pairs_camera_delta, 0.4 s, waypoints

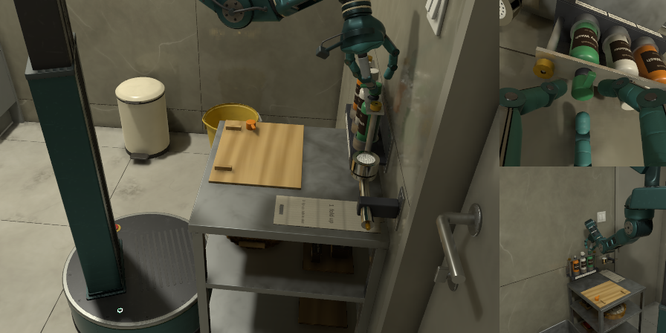R 280 -195 1106, 39 70 60, 26 -70 66, 41, tips 0 -29 153, 25 14 153, -26 15 153. Base. Camera 773, 1 -80 -60

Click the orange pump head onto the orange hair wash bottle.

position x=-94 y=-30 z=+36 rotation rx=-16.4 ry=-12.2 rz=-15.4 grip=-1 index index_x=+0 index_y=+0 index_z=+0 middle middle_x=+0 middle_y=+0 middle_z=+0
